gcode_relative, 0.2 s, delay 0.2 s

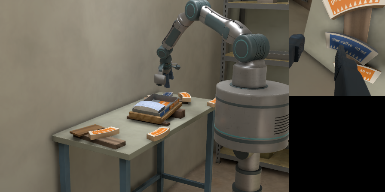R 754 -150 103, 23 -31 -92, -45 80 -39, 66. Camera -1168 1606 704, 75 -61 -25, -63 -77 1

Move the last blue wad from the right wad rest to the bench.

G91 G1 X-8.1 Y-2.5 Z-0.2 A-1.5 B7.5 C19.4 S65.9
